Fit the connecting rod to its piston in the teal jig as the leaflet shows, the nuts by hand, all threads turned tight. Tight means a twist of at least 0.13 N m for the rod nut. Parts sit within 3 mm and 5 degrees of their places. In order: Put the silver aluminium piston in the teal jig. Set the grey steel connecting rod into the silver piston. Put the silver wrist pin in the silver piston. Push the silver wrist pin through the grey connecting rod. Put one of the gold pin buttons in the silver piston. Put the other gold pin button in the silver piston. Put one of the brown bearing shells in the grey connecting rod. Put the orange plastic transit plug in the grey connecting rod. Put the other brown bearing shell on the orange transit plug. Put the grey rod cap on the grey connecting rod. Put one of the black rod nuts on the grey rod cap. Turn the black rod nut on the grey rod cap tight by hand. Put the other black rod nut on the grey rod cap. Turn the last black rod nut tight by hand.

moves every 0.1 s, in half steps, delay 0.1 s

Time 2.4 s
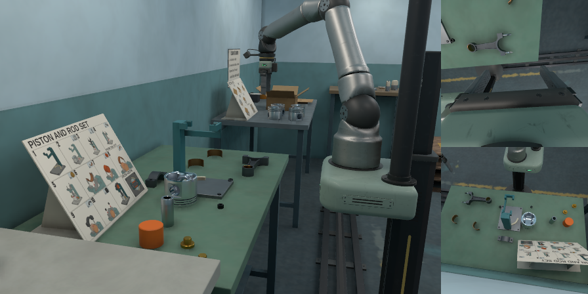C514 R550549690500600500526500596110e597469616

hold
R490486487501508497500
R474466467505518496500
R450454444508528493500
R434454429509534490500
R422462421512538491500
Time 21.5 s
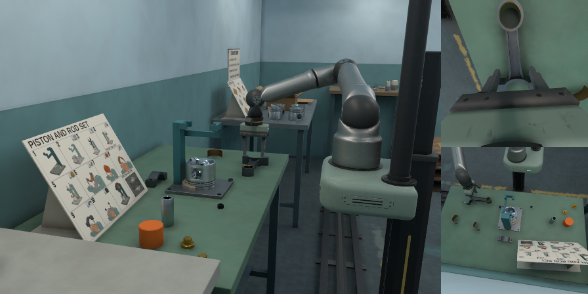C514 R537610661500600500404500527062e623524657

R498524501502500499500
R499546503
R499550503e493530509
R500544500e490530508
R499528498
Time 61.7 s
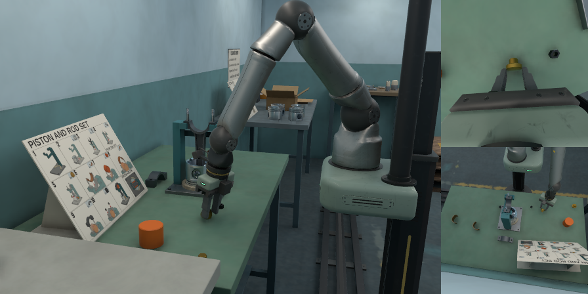C514 R495620530484598514563499578033e550485532

R491442527507524497500
R482446559516548496500e508488505
R470466589525568497500
R465482604530574501500
R466492606534574506500
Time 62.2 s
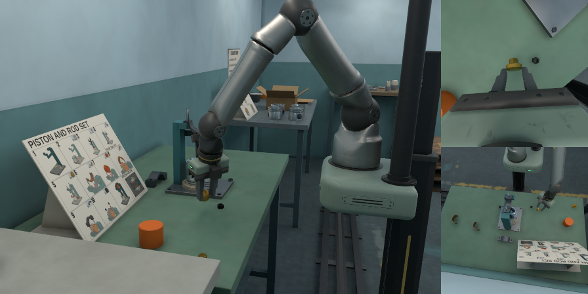C514 R491609543494596529585490551033e551483533

R463500604538572509500
R464502602539566513500
R470502589538556515500
R476500571534542515500
R489500549519524510500
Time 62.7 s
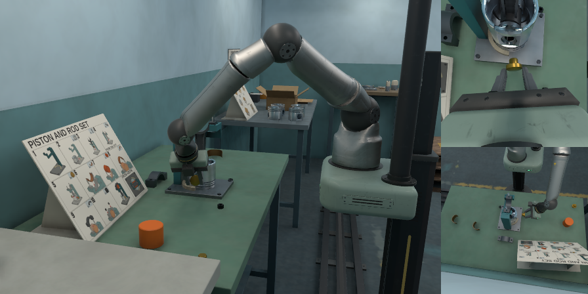C514 R482609571515581557599493484033e540501524

R502500532506508504500
R505500518
hold
hold
hold
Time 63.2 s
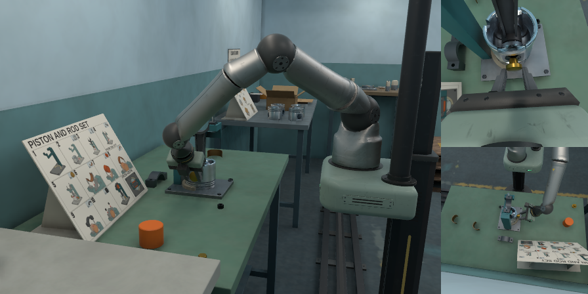C514 R481609579518576562596499473033e537506523

R501498502498498501500
R501498508
R504500516499498503500
R505500519
R505498519500500500500
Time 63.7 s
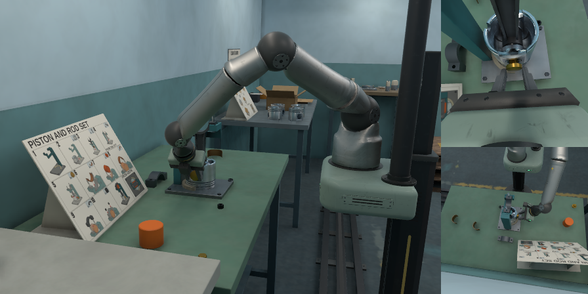C514 R482609581516577562597500475033e537504524

R505500518
R502500512
hold
hold
R501500502500500500511
hold
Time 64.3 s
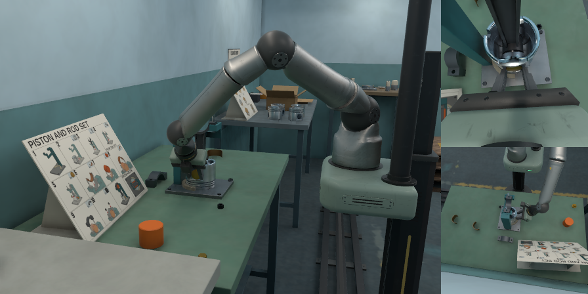C514 R482609584516577562597500474033e537504525

hold
hold
R498490484497498497500
R495472453490496495500
R496470418475494490500
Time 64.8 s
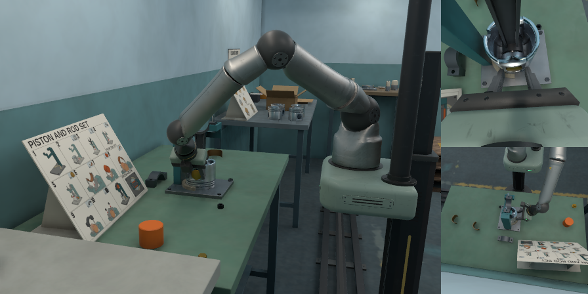C514 R482608583517578561597499475044e537503526

R503488385454488481500
R506504367442484478500
R508512360436482480500
R509516357435482482500
R511518356436480484500
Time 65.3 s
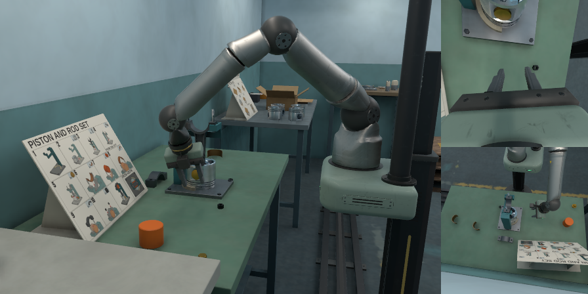C514 R483605552524593527597477493044e539494535

R511520358435480487500
R511520358434482489500
R511520358433482494503
R511520358432484496500
R513520362431484499500
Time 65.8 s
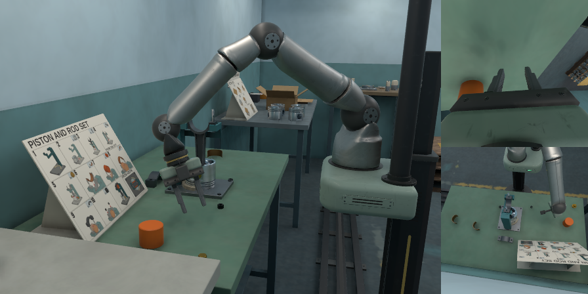C514 R486610512535590475592472528044e532499546

R511520363432486501500
R510516376439490502500
R506510399450492504500
R504506434465496503500
R502504471
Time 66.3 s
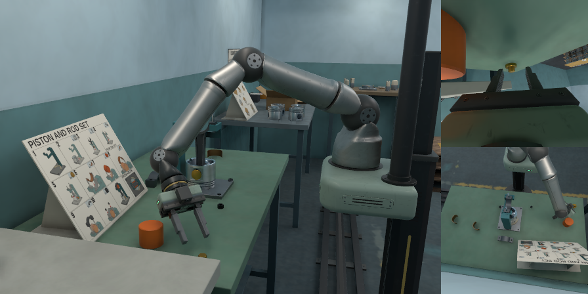C514 R489614480540566437587494548047e522516553

hold
R500500500498500501500
hold
hold
hold
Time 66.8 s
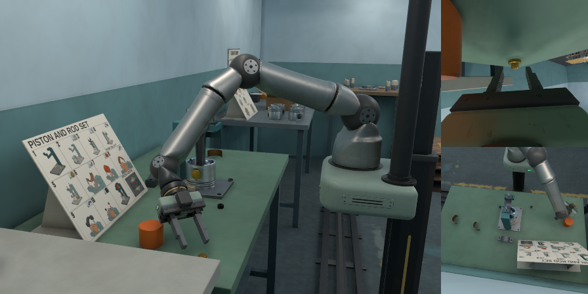C514 R489615474540559430587501550047e520519554

hold
R502502499
hold
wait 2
R509514484
R517526467501500497500
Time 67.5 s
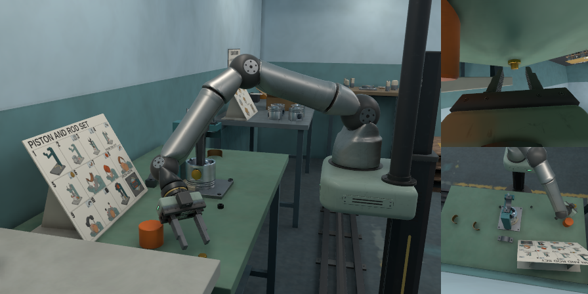C514 R489615474540559430587501550047e520519554

R520530464
R516524470
R511514483
R504504494
hold
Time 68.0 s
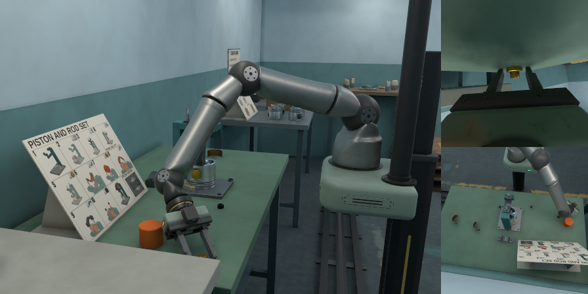C514 R494621466541559430587499550047e520524549

hold
R500500500500500500460
R500500500500500500460
R500500500500500500460
R500500500500500500490
R500500500500500500490
R500500500500500500490
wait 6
R498498501
hold
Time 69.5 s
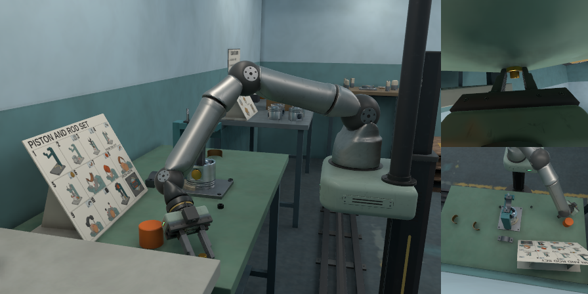C514 R494621466541559430587499550033e520524549

hold
hold
R501476514511502502500
R500454532529504502500
R501456558548504503500
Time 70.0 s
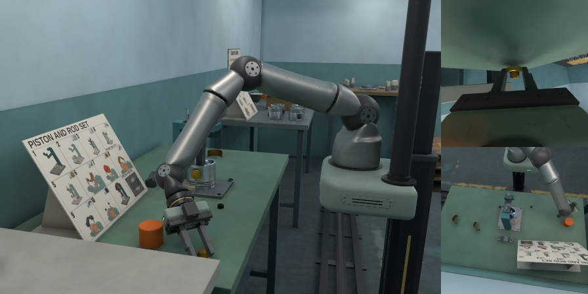C514 R493618469539563433587497549033e521520549

R501474579563506503500
R500482594571510505500
R498488600571512507500
R497492602573512510500
R498494604572512513500
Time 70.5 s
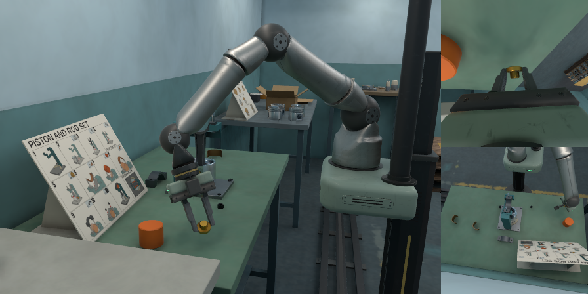C514 R493611493532592479592476531033e535499535

R498496604570514516500
R496502605571514517500
R497506602570512520500
R497510602571512522500
R497514598570512524500
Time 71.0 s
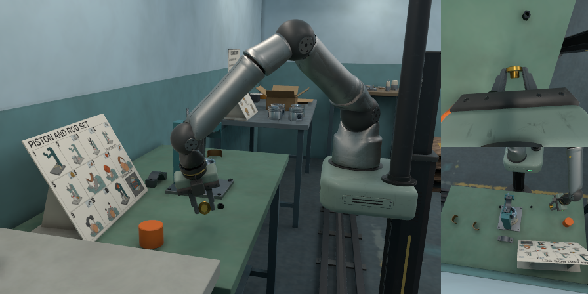C514 R492611521517591538598480503033e548497517

R495522588564510527500
R497526563549506522500
R498528539533502513500
R499530520517500506500
R500528504
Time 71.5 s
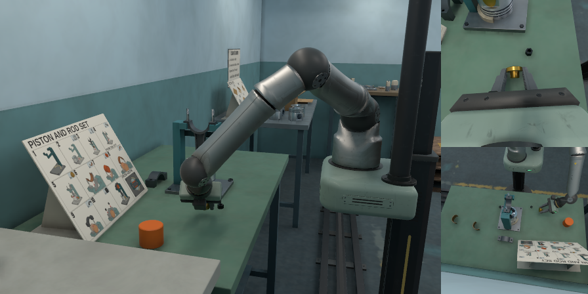C514 R492618539507567574600500491033e553514499

R500518500
R500506500500500500523
hold
hold
hold
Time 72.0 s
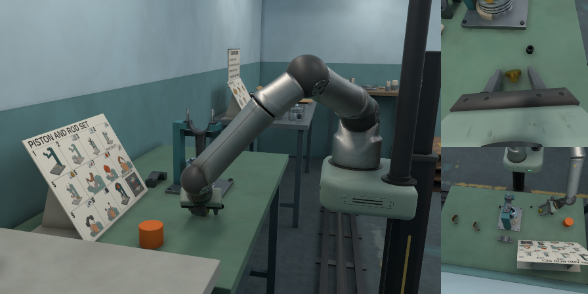C514 R492621539506567574600500491056e552518497

R500500500496500501500
R500498500481500501500
R501496502463500504500
R501494504448500505500
R501494504441500504500
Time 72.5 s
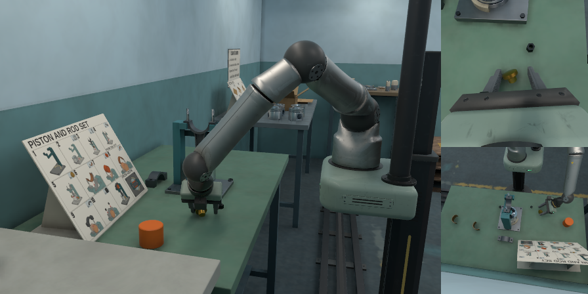C514 R492620539505580560600501491056e552510502

R500496504438500505500
R501496504438500505500
R501496504439500504500
R500496504439500504500
R500498506446500504500e474476643
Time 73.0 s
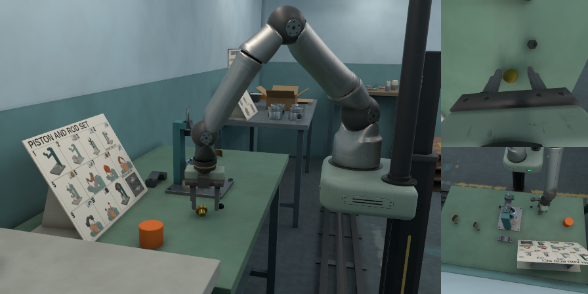C514 R492619540500600506600500491056e545488535

R500498506457502504500
R500500500475500501500
hold
hold
hold
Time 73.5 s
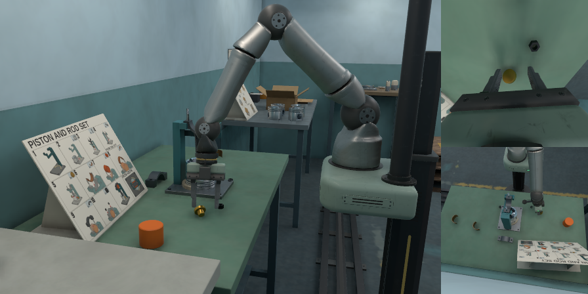C514 R492619541498598480600500491056e541484560

R498480505500496500500
R497460508500486500495
R487466505500464500500
R477482501500446500500
R476492499499446498500
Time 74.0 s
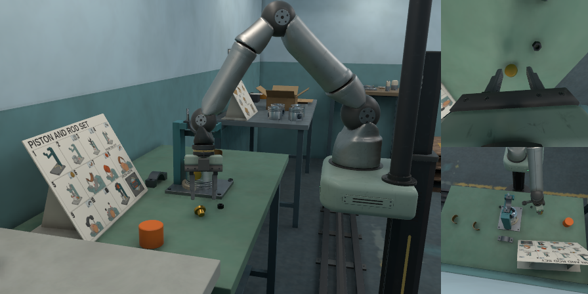C514 R490612542502598480599500511051e543482562

R481494501500458500500
R489498500500478500500
hold
hold
R502516495500500500500
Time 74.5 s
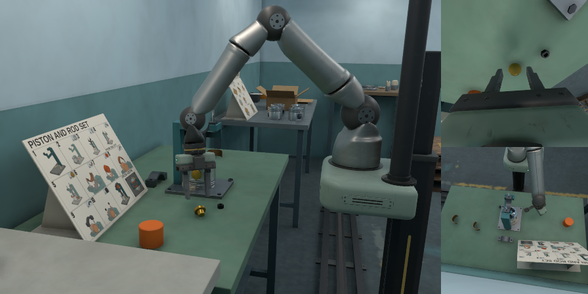C514 R486611542507598481593500536051e540485563

R503534492500498500500
R503540492
R503534492
R502520495
hold
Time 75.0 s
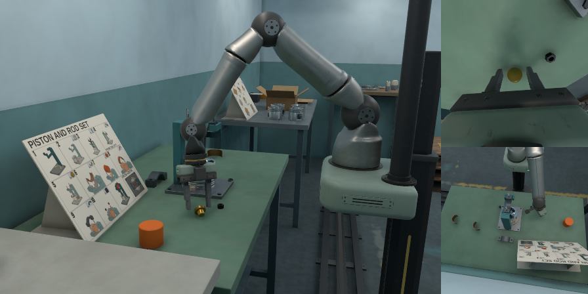C514 R487620540508598481593500537051e536489562

hold
R500498500500500500460
R500500500500500500460
R500500500500500500460
R500500500500500500490
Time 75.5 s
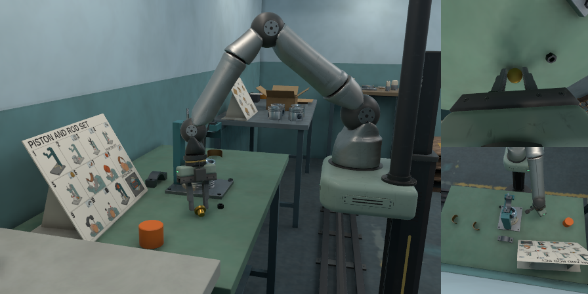C514 R487620540508598481593500537033e536490562

R500500500500500500490
R500500500500500500490
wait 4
R507472497498502501500
R519440495496504501500
R542420492494508502500
R564412494492512501500
R574410508489514500500
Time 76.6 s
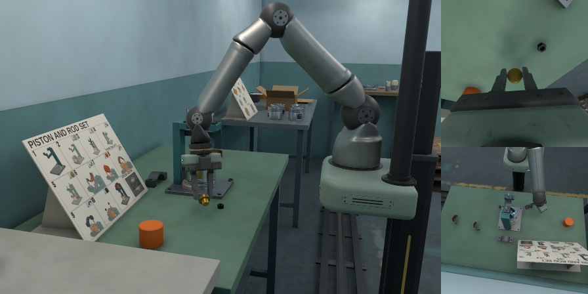C514 R492609539506597478594502533033e544481564

R574412525487514501500
R569420546489514500500
R566428565489514500500
R555440581489516500500
R548450595489516500500
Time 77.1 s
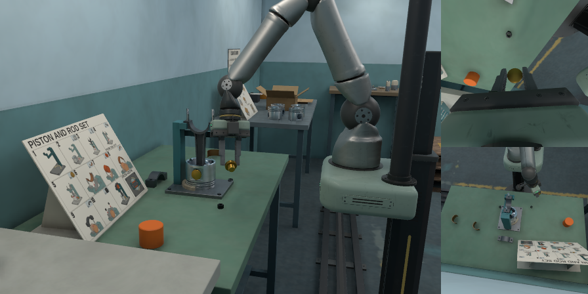C514 R512585548500595468598506520033e572463571

R536464604487514499500
R526476612487514499500
R515490616489514498500
R504500616489514498500
R492514617489514498500
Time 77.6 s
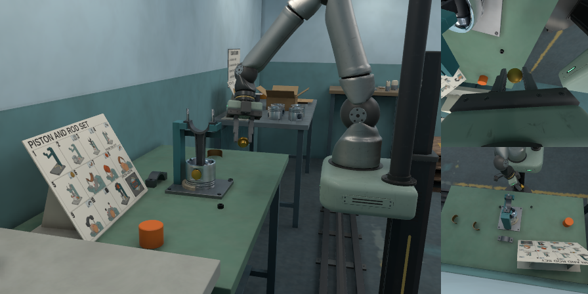C514 R521576577495590457600508504033e583459579

R484526613489514500500
R472536605489512500500e448544580
R459546600489512498500
R445560586489514498500
R436570568489514498500
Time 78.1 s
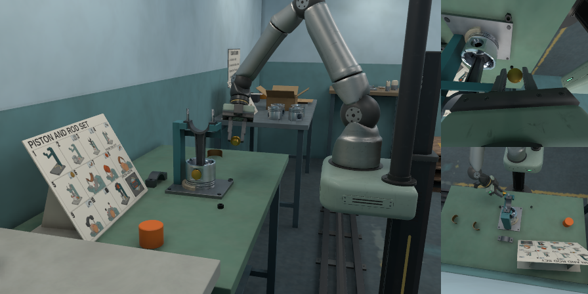C514 R515584608490585448599506491033e570470599

R428578545487514499500
R422580526487514499500
R428570507491512499500
R440554493493508498500
R463530482496504500500
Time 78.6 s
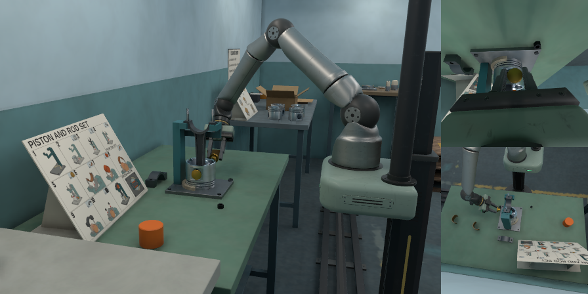C514 R496605620485578439598502478033e552492616

R484508476
R495498482
hold
hold
hold
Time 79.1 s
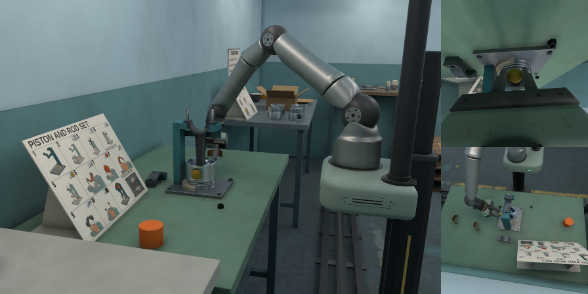C514 R490608616484577438597501476033e548496616

R501500497500502500500
R500500494
R498500490
R498500488
R497500486
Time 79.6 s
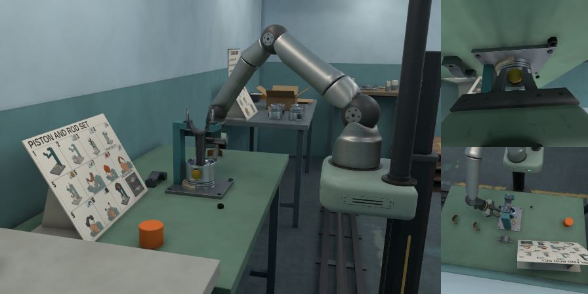C514 R490609614484577438597501476033e548495615

R497500486
R497500493
hold
hold
hold
R497498493
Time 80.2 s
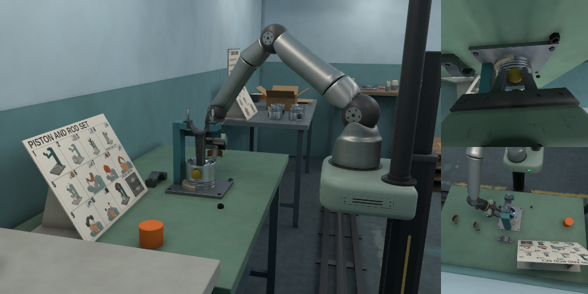C514 R490609612484577438597501476033e548495614

R495498487
hold
R499500496
R499500498501500502500
hold
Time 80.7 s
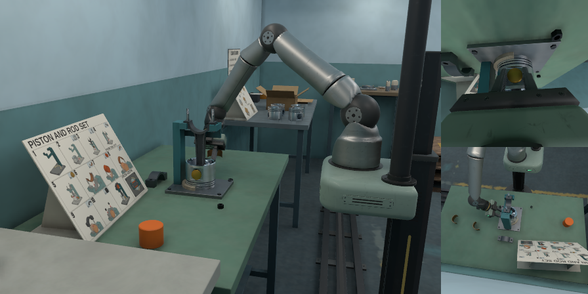C514 R489609610484577439597501475033e548495614

R499498498500500500500
hold
R499500498500500500511
hold
hold
hold
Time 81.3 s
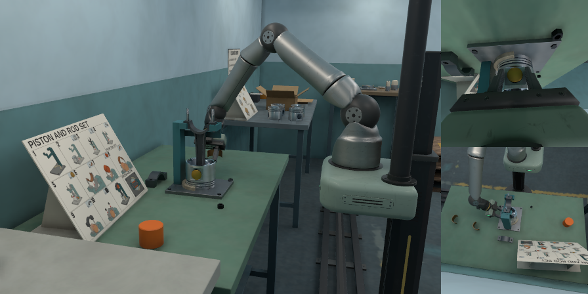C514 R489609610483578439597501475044e548494613

R501496504
R504480522504498500500
R505466545511492502508
R497470574528480506500
R486484596544468509521
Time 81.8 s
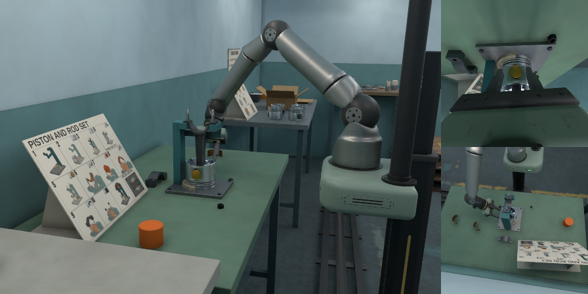C514 R490604617485581444598504480052e549492613

R478500603550462506500
R473512607548460503515
R469520607549458500500
R469522602548460496500
R473518586539466496500
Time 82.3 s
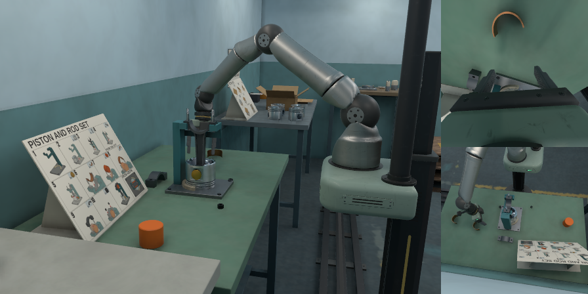C514 R483605646496598482597508521085e544495609

R479514566530472495500
R489508537518484497500
hold
hold
hold
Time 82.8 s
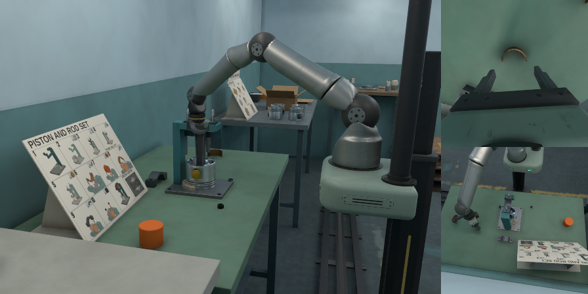C514 R479608658500600500592500538085e538502608

R498522501500502500500
R497544503
R497552503500502500500
R500544500
R500526500
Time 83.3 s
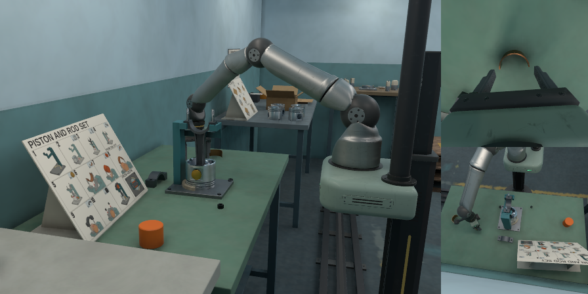C514 R479616658500600500593500537085e536507609

R500508500
hold
R500498500500500500460
R500500500500500500460
R500500500500500500460
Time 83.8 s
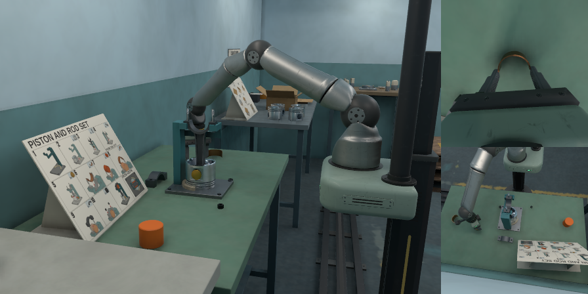C514 R479618658500600500593500537067e535508610

R500500500500500500490
R500500500500500500490
R500500500500500500490
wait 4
R502470493494502500500
R502438484482508505500
R504422466467514509500
R506422450450520509500
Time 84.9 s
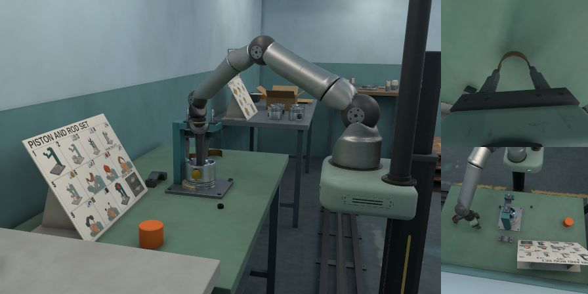C514 R479610656497600491594505532067e538505611

R507420441441522508500
R508418439440522506500
R510420436439522504500
R511420434437520503500
R513420433436518501500
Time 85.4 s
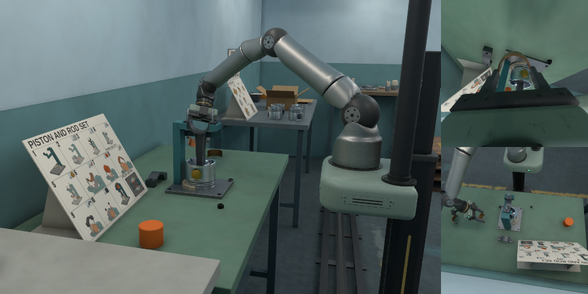C514 R481587639485580442598521504067e550498620

R513420433437516499500
R514420430437514497500
R514422430436512495500
R516426430436508495500
R516432430438506494500
